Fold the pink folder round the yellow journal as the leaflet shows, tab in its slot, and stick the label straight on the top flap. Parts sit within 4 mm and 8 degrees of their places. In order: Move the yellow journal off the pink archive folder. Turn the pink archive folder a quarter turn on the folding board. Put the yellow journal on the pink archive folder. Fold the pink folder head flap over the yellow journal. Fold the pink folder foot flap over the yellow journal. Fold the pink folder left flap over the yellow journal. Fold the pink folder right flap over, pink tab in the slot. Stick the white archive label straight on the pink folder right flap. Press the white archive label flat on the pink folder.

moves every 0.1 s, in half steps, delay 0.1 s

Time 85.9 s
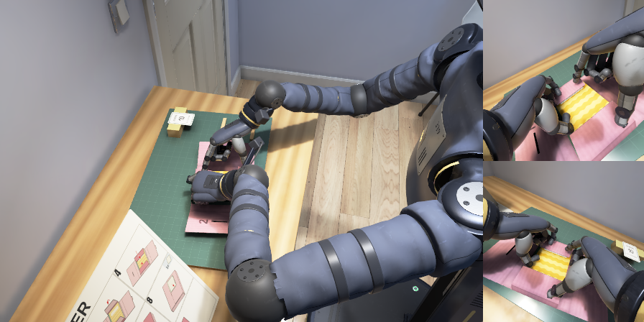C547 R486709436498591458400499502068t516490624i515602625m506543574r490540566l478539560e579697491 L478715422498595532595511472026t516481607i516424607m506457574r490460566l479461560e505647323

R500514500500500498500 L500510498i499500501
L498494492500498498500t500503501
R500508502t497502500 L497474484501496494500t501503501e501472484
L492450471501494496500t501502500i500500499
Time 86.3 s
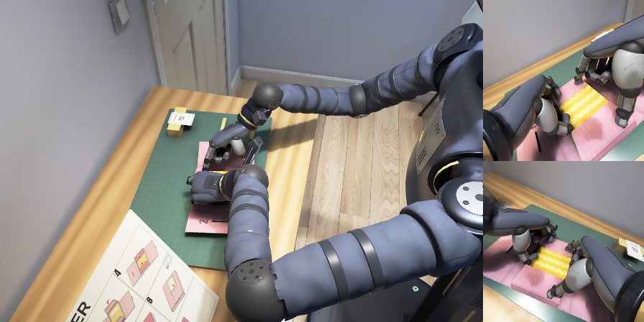C547 R486711436500590457400501502067t517491624i515602625m506543574r490540566l478539560e578697490 L478714421499595532596510473028t516483607i516424608m506457574r490460566l479461560e505647322

Rt497503500 L489440457500488498500t500499499
L490442441500484500500t499498499
Rt496503500 L493454434500484500500
Rt496505500 L498474458t500499500
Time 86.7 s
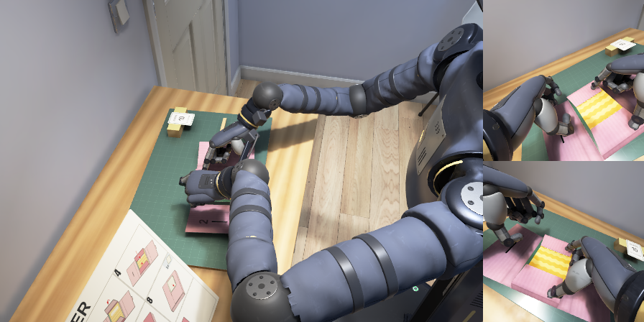C547 R486711436500590457400501502067t516492623i515603625m506543574r490540566l478539560e578697490 L476702410497595532598509482027t516482606i516424607m506457574r490460566l479461560e507639313

Rt496505501
L498502500
hold
Ri500498500
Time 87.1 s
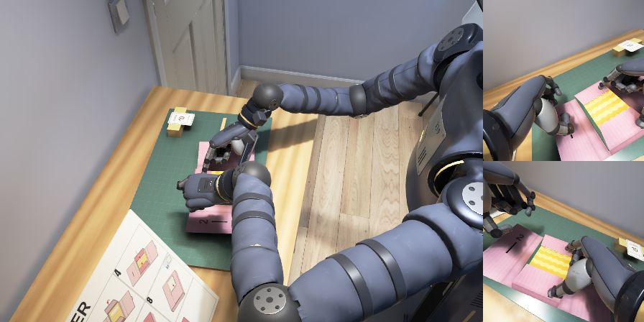C547 R486711436500590457400501502066t516492624i515603624m506543574r490540566l478539560e578697490 L476700407497595532598509484027t516482606i516424607m506457574r490460566l479461560e510638309

Ri500497500
Rt496504500i500495501
Ri500494502
Ri500493502 L498500502500498500500
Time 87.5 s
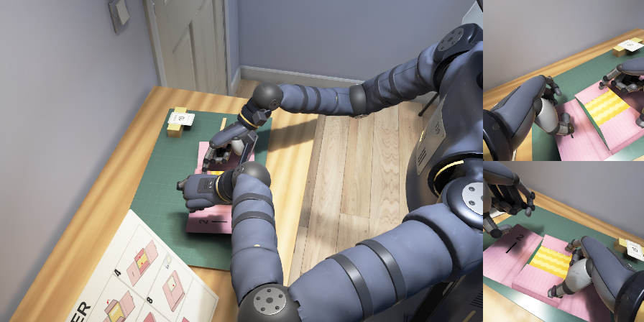C547 R486711436500590457400501502065t516492623i515601625m506543574r490540566l478539560e578697490 L476700406497595532598508484027t516482606i516424607m506457574r490460566l479461560e510638309

Ri500493502
Ri500494501
hold
Ri500496501
